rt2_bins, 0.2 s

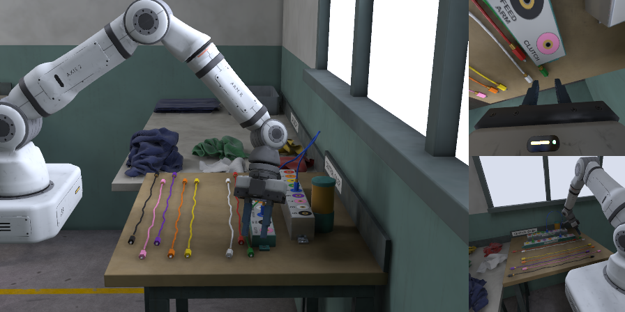R 618 -125 914, -17 -44 -88, 94 -35 0, 32. Camera 532 -1305 1420, 3 96 -27, 100 -3 0

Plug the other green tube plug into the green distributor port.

0 127 128 126 128 128 135 181
